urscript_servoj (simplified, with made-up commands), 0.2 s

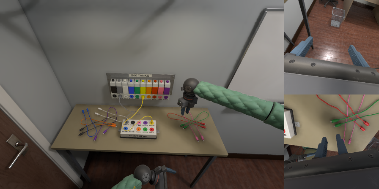R joints 62 47 -77 101 71 -88 27, 750 -249 1012, -5 -2 -100, 42 -91 -1, 26. L joints -3 19 -47 109 -124 51 -57, 403 -169 812, 0 -86 -50, -100 0 0, 100. Torso joints 905. Base. Camera 146 1 1673, 76 4 -65, 4 -100 0
right: servoj([1.0748, 0.8225, -1.3383, 1.7609, 1.2433, -1.5424, 0.4719])
right: rq_move(196)
left: servoj([-0.0562, 0.3231, -0.8195, 1.8970, -2.1556, 0.8821, -0.9986])
left: rq_move(22)
set_torso([0.905])
set_base([0.000, 0.000, 0.0000])

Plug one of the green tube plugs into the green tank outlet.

right: servoj([1.0588, 0.8668, -1.3379, 1.7834, 1.2050, -1.4360, 0.2294])
set_base([0.000, 0.000, -0.0003])
